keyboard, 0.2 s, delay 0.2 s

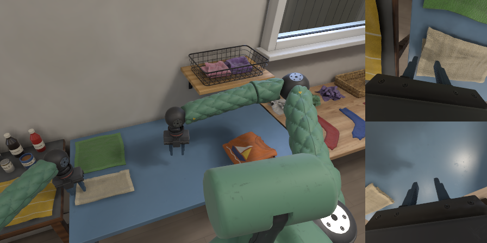R -35 816 763, 1 100 0, 100 -1 4, 40. L -473 899 616, 10 99 3, 95 -10 31, 42. Base. Camera 1714, -1 64 77, 100 1 0

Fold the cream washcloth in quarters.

L> f1
